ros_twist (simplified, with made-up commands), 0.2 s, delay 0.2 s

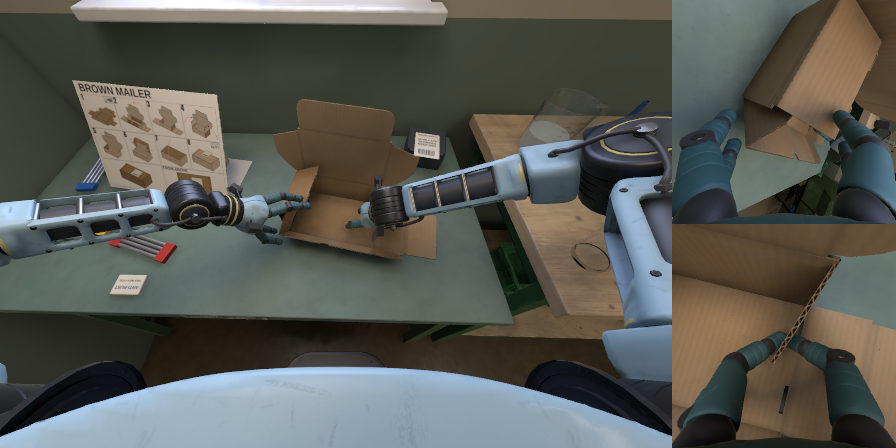R 500 -102 20, 47 0 -88, 2 -100 1, 0, tips 22 -3 130, 19 9 131, -19 68 128, -19 -67 125. L 450 121 87, 32 -62 -72, 35 -63 70, 101, tips 18 59 132, 19 -59 133, -19 -58 133, -19 71 128. Base. Head 0 57. Camera 121 1 583, 54 0 -84, 0 -100 0

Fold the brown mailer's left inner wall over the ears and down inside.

right_twist: {linear: {x: 0.000, y: 0.000, z: 0.000}, angular: {x: 0.00, y: 0.00, z: 0.00}}
right_gripper: {position: 0.000}
right_thumb: {thumb_x: 0.000, thumb_y: 0.000, thumb_z: 0.000}
right_index: {index_x: 0.000, index_y: 0.000, index_z: 0.000}
right_middle: {middle_x: 0.000, middle_y: 0.000, middle_z: 0.000}
right_ring: {ring_x: 0.000, ring_y: 0.000, ring_z: 0.000}
left_twist: {linear: {x: 0.005, y: 0.052, z: 0.005}, angular: {x: -0.22, y: -0.08, z: -0.31}}
left_gripper: {position: 0.097}
left_thumb: {thumb_x: 0.000, thumb_y: -0.008, thumb_z: -0.001}
left_index: {index_x: 0.000, index_y: 0.000, index_z: 0.000}
left_middle: {middle_x: 0.000, middle_y: 0.000, middle_z: 0.000}
left_ring: {ring_x: 0.000, ring_y: -0.005, ring_z: 0.003}
cmd_vel: {linear: {x: 0.000, y: 0.000}, angular: {z: 0.00}}
head: {pan: 0.00, tilt: 0.00}
